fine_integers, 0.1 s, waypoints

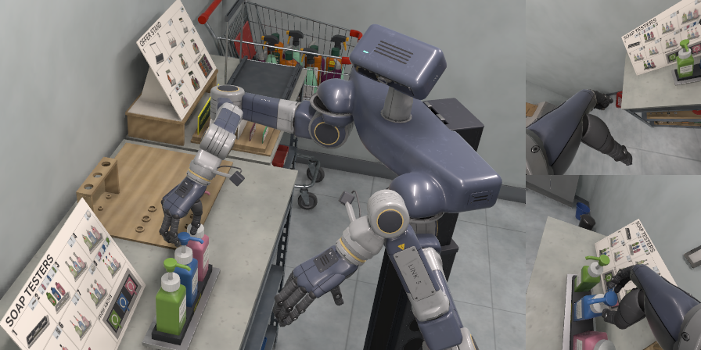R 497 -60 238, -1 3 -100, 89 45 0, 40, tips 14 19 124, 25 73 125, 6 74 125, -10 40 59, -22 40 54. L 349 351 381, 0 0 -100, -100 0 0, 96, tips 15 12 123, 21 -106 124, 4 -106 125, -13 -107 122, -28 -104 102. Base. Camera 745 1159 1286, -27 -77 -57, -95 29 6
49720,-5968,23807,-16342,-26589,-280,3965,1430,1901,12416,2456,7347,12489,604,7386,12483,-997,4043,5866,-2170,4046,5387,34882,35084,38091,22194,-22184,-7,9600,1503,1199,12309,2110,-10565,12424,399,-10619,12530,-1255,-10690,12154,-2815,-10436,10223,0,0,0

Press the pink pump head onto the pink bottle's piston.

49732,-5969,23828,-16358,-26591,-158,4238,1434,1798,12415,2459,7416,12485,602,7565,12480,-1001,4024,6217,-2085,3918,5805,34894,35059,38086,22201,-22193,-3,9600,1503,1199,12309,2110,-10565,12424,399,-10618,12530,-1255,-10691,12154,-2815,-10436,10223,-2,-26,-2
